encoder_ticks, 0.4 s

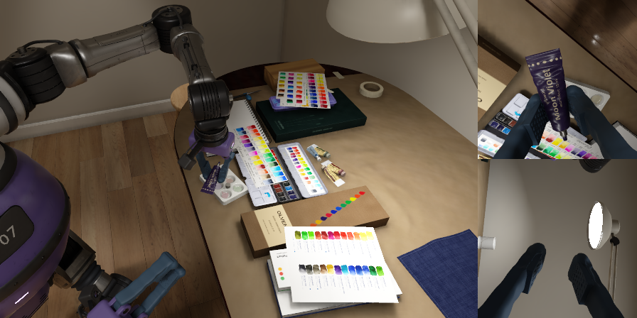R joints 28 15 -38 99 -67 28 -160, 510 57 231, 30 91 27, -4 -27 96, 26. L joints 99 65 -99 114 92 -93 146, 428 340 151, -3 8 -100, -99 -14 2, 18. Torso joints 160. Camera 734 -160 726, -33 66 -67, 90 44 0
2372,2217,1615,3179,1287,2369,223,26,3173,2783,927,3340,3092,993,3715,18,160

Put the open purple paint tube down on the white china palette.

2372,2217,1615,3179,1287,2369,223,26,3119,2937,906,3371,3020,1038,3699,17,160
